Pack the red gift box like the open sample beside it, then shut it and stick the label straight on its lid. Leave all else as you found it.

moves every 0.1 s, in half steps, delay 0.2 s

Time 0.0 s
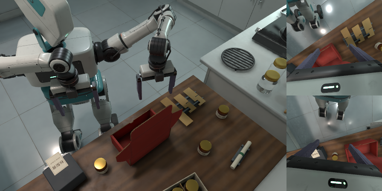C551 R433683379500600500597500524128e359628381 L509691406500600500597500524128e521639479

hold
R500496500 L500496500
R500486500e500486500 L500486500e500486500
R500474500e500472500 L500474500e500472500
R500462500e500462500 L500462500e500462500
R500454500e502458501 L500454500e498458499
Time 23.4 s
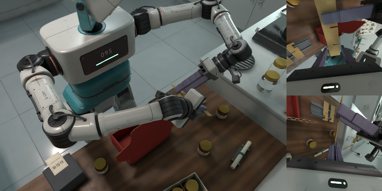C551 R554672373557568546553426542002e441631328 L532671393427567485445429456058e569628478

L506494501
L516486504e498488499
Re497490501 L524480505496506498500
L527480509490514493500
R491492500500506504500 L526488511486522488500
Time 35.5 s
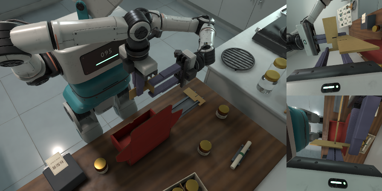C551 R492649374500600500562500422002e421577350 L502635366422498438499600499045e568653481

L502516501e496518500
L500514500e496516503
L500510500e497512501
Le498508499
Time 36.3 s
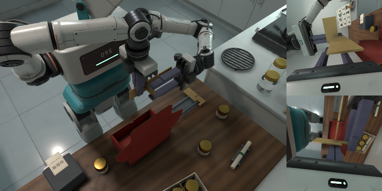C551 R492649374500600500562500422002e421578350 L503639367422498438499600499045e567658481

L504500502
L505500503
hold
L502502501
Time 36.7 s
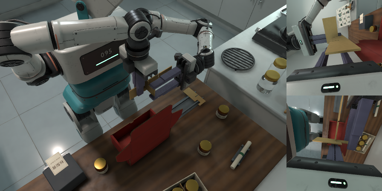C551 R492649374500600500562500422002e421578351 L503640367422498437499600499045e567658482

L498504499
L496504498
L498504499
L498504499
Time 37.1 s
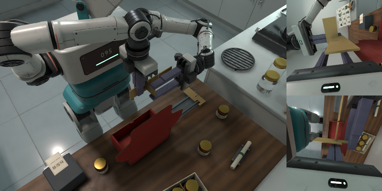C551 R492649374500600500562500422002e421578350 L503640367422498438499600499045e567658482

hold
hold
hold
L500508500e496512498
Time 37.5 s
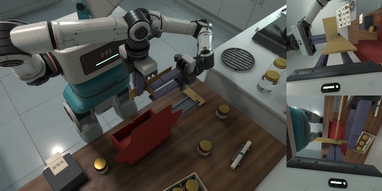C551 R492649374500600500562500422002e421578350 L503641367422498438499600499045e567659481

L500516500e494520499
L500518500e495520502
L500514500e495516502
L500510500
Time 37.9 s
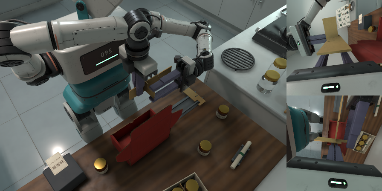C551 R492649374500600500562500422002e421578350 L503643367422498438499600499045e566662481

L500508500
hold
hold
hold
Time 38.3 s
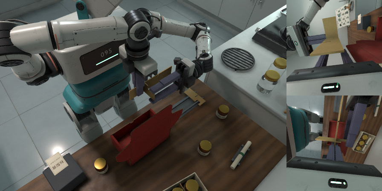C551 R492649374500600500562500422002e421577350 L503645367422498438499600499045e566663482

L500500500500500500513
hold
hold
hold
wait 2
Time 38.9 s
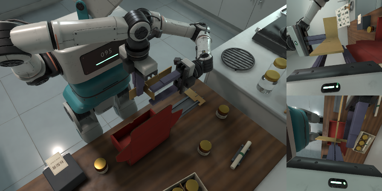C551 R492649374500600500562500422002e421577350 L503645367422498438499600499058e566663482

L506500505
L517500515e495508515
L533506528505500494500e496498527
L548516539513502487500e500472540
L555528547519504480500
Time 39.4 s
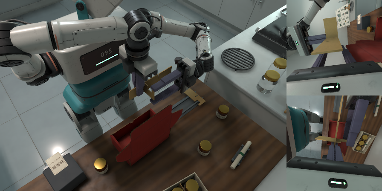C551 R492649374500600500562500422002e421578350 L505645369422499438499600499058e565664485

L556540550523504476500
L554550549527504473500
L552556548529504474500
L553560546527506473500
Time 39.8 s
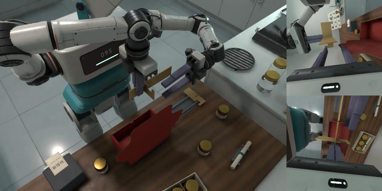C551 R492649374500600500562500422002e421577350 L517652379422521441515598514058e565655493

L552562544527506473500
L554564540527504473500
L554566540527504473500
L555566538527504473500
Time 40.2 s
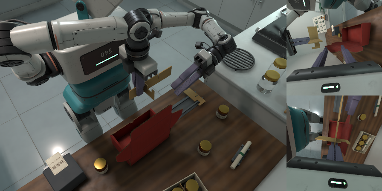C551 R492649374500600500562500422002e421577350 L528665389427547450535588532058e565651495

L553566537527506473500
L553566537527506473500
L556568537527504473500
L556568537528504471500
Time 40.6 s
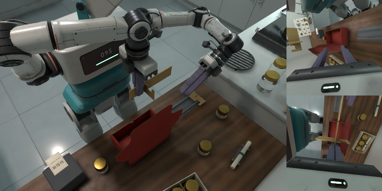C551 R492649374500600500562500422002e421577350 L540680398437569464552571547058e566651493

L556566535526504470500e506494483
L556566535525504472500e505488489
L557566537527504473500e504498487
L555566538527504473500
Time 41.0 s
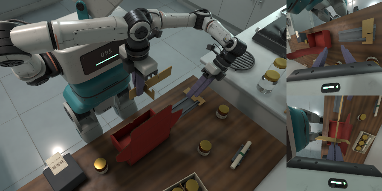C551 R492649374500600500562500422002e421578350 L553695406453586482566549557058e567650490

L555566538525504472500
L555566538525504472500
L553564537526504470500
L544556533523504476500
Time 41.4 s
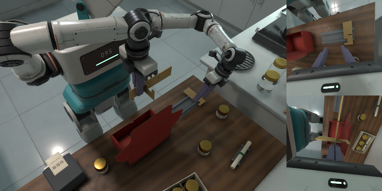C551 R492649374500600500562500422002e421578350 L565709414471596501575523562058e568652486

L529540523515502483500
L516522512510502489500
hold
hold
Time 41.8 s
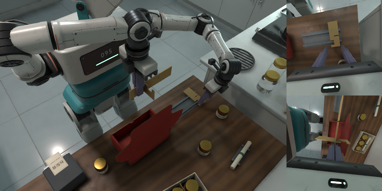C551 R492649374500600500562500422002e421578350 L573720420486598515578502562058e568654483

hold
L498512504
L496526504
L493536505
